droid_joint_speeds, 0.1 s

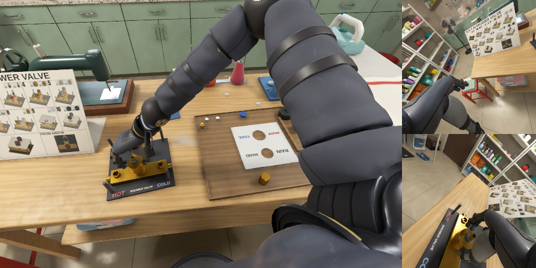R joints 112 19 -139 106 82 -10 26, 489 -8 85, 1 0 -100, 41 91 0, 50, tips 15 14 125, 24 79 126, 6 79 126, -10 40 66, -21 39 60. L joints -36 62 85 133 85 -105 23, 291 467 313, 0 0 -100, -98 -18 0, 96, tips 15 12 123, 21 -106 124, 4 -106 125, -13 -107 122, -28 -104 102. Torso joints 646. Base. Head -30 50. Camera 116 -36 593, 56 -32 -77, -50 -87 0

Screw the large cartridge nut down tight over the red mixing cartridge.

[-0.34, 0.22, 0.50, -0.12, 0.61, -0.45, -1.18, 0.49, 0.000, 0.000, 0.000, 0.000, 0.000, 0.000, 0.000, 0.000, 0.000, 0.000, 0.000, 0.000, 0.000, 0.000, 0.000, 0.00, -0.07, 0.00, -0.05, -0.02, 0.01, -0.10, 0.00, 0.000, 0.000, 0.000, 0.000, 0.000, 0.000, 0.000, 0.000, 0.000, 0.000, 0.000, 0.000, 0.000, 0.000, 0.000, 0.001, 0.000, 0.000, 0.00, 0.00, 0.00]
